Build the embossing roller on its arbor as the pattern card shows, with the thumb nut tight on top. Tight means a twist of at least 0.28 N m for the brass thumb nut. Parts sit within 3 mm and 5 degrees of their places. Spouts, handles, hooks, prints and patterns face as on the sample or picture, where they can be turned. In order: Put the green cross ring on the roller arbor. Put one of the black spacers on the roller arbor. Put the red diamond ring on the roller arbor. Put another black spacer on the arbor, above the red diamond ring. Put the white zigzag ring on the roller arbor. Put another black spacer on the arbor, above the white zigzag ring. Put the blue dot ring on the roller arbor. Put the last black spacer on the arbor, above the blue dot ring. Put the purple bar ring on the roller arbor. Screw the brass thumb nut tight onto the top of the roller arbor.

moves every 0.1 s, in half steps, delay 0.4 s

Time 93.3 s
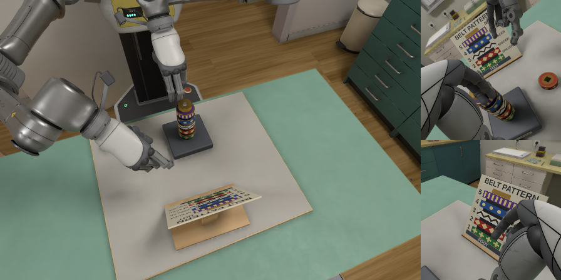C558 R478643329539585534564501423043t512510631i516592632m507547580r489543571e373627376 L483641381500600499457501590061t512488634i525410635m507411635r489457571e559595436

L511498445
L481500443
L460498451e454500462
L468498467
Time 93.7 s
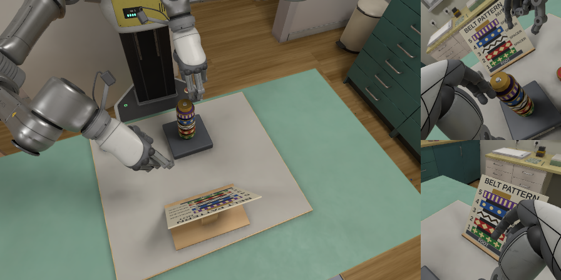C558 R478643329539585534564501423043t512510631i516592632m507547580r489543571e373627376 L494642379500600500457500590061t512488634i525410635m507411635r489457571e565597440

L491498482
L504500494
hold
hold
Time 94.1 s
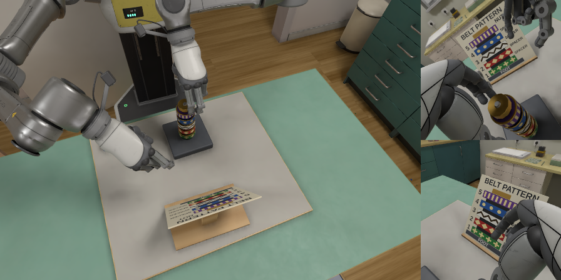C558 R478643329539585534564501423043t512510631i516592632m507547580r489543571e373627376 L491642366500600501457499590061t512488634i525410635m507411635r489457571e558597434

hold
hold
hold
L494496519
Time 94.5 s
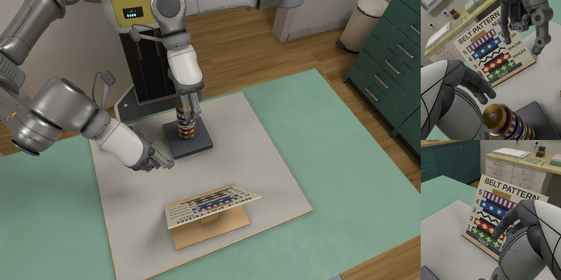C558 R478643329539585534564501423043t512510631i516592632m507547580r489543571e373627376 L491642365500600500457500590061t512488634i525410635m507411635r489457571e557598434

L484494532
L465496522
L450498504
L443500507
